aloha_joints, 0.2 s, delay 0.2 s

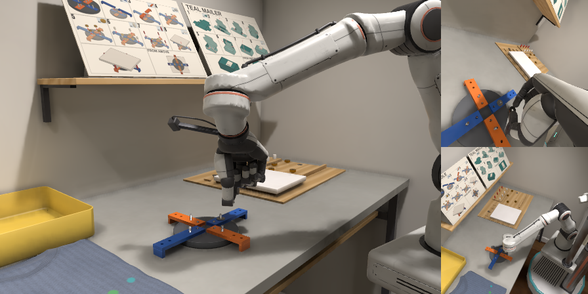R joints -67 22 92 -66 103 92, 389 424 78, 1 -2 -100, 65 -76 2, 4, tips 25 48 154, 26 83 157, 9 64 92, -14 60 82, -31 59 74. Torso joints 368. Base. Camera -263 913 358, 81 -56 -18, -57 -82 0
[-1.161, 0.390, 1.605, -1.154, 1.806, 1.607, 0.03, 0.025, 0.048, 0.154, 0.026, 0.083, 0.157, 0.009, 0.064, 0.092, -0.014, 0.060, 0.082, -0.031, 0.059, 0.074, 0.368, 0.000, 0.000, 0.000]

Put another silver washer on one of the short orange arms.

[-1.213, 0.492, 1.539, -1.114, 1.789, 1.680, 0.00, 0.025, 0.052, 0.153, 0.026, 0.079, 0.155, 0.009, 0.064, 0.092, -0.014, 0.060, 0.082, -0.030, 0.059, 0.074, 0.368, 0.000, 0.000, 0.000]
